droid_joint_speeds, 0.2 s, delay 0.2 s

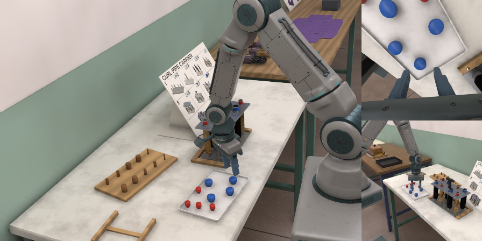R joints 18 36 -2 126 -17 22 130, 412 -155 65, -10 -10 -99, 73 -69 0, 43. Torso joints 571. Base. Camera 62 1058 906, 35 -82 -46, -94 -34 -10

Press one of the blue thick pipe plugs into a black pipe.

[-0.06, 0.12, -0.06, 0.02, -0.01, -0.14, 0.04, 0.61, 0.000, 0.000, 0.000, 0.00]
